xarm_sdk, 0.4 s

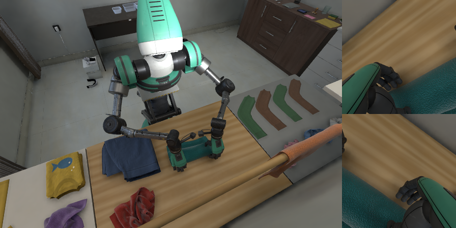R 537 -72 847, -30 11 -95, 95 -4 -31, 48, tips 15 15 124, 21 78 125, 4 79 125, -12 79 122, -28 80 109. L 549 108 846, -31 -8 -95, -95 4 31, 49, tips 15 -15 124, 21 -79 125, 4 -78 126, -12 -79 122, -28 -81 109. Base. Camera 831 -265 1738, -55 25 -80, 40 92 1
right.set_servo_cartesian([536.5, -72.3, 846.9, -162.0, -5.0, 85.8])
right.set_gripper_position(426)
right.move_thumb(15.3, 15.2, 123.9)
right.move_index(20.7, 78.1, 125.2)
right.move_middle(3.7, 78.6, 125.1)
right.move_ring(-12.3, 78.6, 121.5)
right.move_little(-27.7, 80.4, 109.1)
left.set_servo_cartesian([548.7, 108.4, 845.7, 162.0, -5.0, -90.9])
left.set_gripper_position(430)
left.move_thumb(15.0, -15.0, 124.5)
left.move_index(21.0, -78.8, 125.4)
left.move_middle(4.5, -78.3, 125.5)
left.move_ring(-12.4, -78.9, 121.6)
left.move_little(-27.9, -80.8, 109.0)
base.move(0.0, 0.0, 0.0)

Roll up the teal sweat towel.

right.set_servo_cartesian([536.8, -72.3, 845.4, -162.1, -5.0, 85.8])
right.set_gripper_position(429)
right.move_thumb(15.3, 14.8, 123.8)
right.move_little(-27.8, 80.0, 109.0)
left.set_servo_cartesian([549.1, 108.4, 845.4, 162.1, -5.0, -90.9])
left.set_gripper_position(429)
left.move_thumb(14.9, -15.1, 124.5)
left.move_index(21.2, -78.7, 124.8)
left.move_ring(-12.9, -79.0, 121.2)
base.move(0.1, 0.0, 0.0)
